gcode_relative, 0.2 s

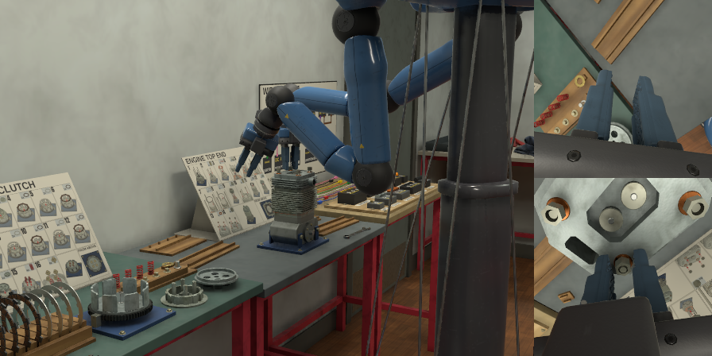R 601 138 1028, 0 0 -100, 0 100 0, 21. L 364 390 1066, 44 27 -85, -28 -86 -42, 22. Base. Camera -1344 1064 1349, 90 -39 -17, -40 -92 0

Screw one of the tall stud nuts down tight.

T1 G91 G1 X-0.1 Y0.0 Z0.3 A0.0 B0.0 C0.4 S0.3
